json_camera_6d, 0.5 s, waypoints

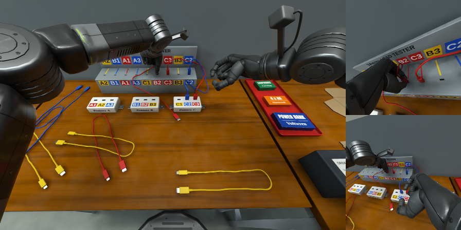R 116 -104 395, -70 43 57, 5 -76 64, 15, tips 17 26 106, 17 68 107, 6 43 74, -10 40 66, -21 39 60. L -73 -208 588, 1 57 82, 40 75 -52, 0, tips 9 -39 124, 17 -55 126, 7 -45 62, -10 -43 56, -22 -42 51. Base. Head 0 36. Camera 424, 0 -65 -76
{"right": {"position": [0.116, -0.104, 0.395], "rotation": [-0.708, -0.483, -0.515, 0.053, -0.764, 0.643], "gripper": 0.015, "thumb": [0.017, 0.026, 0.106], "index": [0.017, 0.068, 0.107], "middle": [0.006, 0.043, 0.074], "ring": [-0.010, 0.040, 0.066], "little": [-0.021, 0.039, 0.060]}, "left": {"position": [-0.073, -0.208, 0.588], "rotation": [0.915, -0.338, 0.222, 0.404, 0.750, -0.523], "gripper": 0.000, "thumb": [0.009, -0.039, 0.124], "index": [0.017, -0.055, 0.126], "middle": [0.007, -0.045, 0.062], "ring": [-0.010, -0.043, 0.056], "little": [-0.022, -0.042, 0.051]}, "base": [0.000, 0.000, 0.000], "head": [0.000, 0.627]}

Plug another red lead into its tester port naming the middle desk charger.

{"right": {"position": [0.116, -0.105, 0.396], "rotation": [-0.708, -0.483, -0.514, 0.053, -0.763, 0.644], "gripper": 0.015, "thumb": [0.017, 0.025, 0.106], "index": [0.017, 0.068, 0.107], "middle": [0.006, 0.043, 0.075], "ring": [-0.010, 0.040, 0.066], "little": [-0.021, 0.039, 0.059]}, "left": {"position": [-0.074, -0.200, 0.592], "rotation": [0.910, -0.342, 0.235, 0.415, 0.744, -0.524], "gripper": 0.000, "thumb": [0.017, -0.061, 0.115], "index": [0.020, -0.034, 0.116], "middle": [0.007, -0.045, 0.062], "ring": [-0.010, -0.043, 0.056], "little": [-0.022, -0.042, 0.051]}, "base": [0.000, 0.000, 0.000], "head": [-0.003, 0.627]}
